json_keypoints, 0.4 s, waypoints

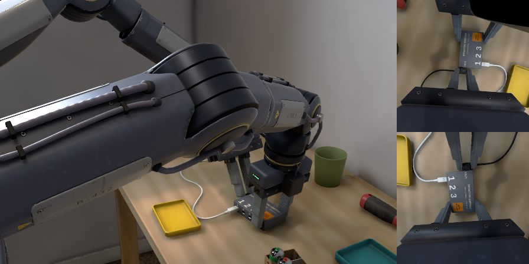R 617 68 20, -3 15 -99, 99 16 -1, 55. L 616 162 25, 7 -42 -90, -98 -18 0, 16. Camera 210 -504 485, 38 84 -39, 91 -42 -1
{"right": {"points": [620.4, 50.2, 138.8, 580.0, 61.9, 20.4, 653.5, 74.0, 20.0]}, "left": {"points": [607.3, 212.6, 132.8, 598.5, 158.4, 24.5, 634.1, 164.8, 24.5]}}

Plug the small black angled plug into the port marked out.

{"right": {"points": [620.7, 47.9, 138.5, 569.1, 58.1, 20.2, 665.3, 73.8, 19.7]}, "left": {"points": [608.1, 210.7, 132.8, 592.1, 156.2, 24.2, 641.6, 165.0, 24.1]}}
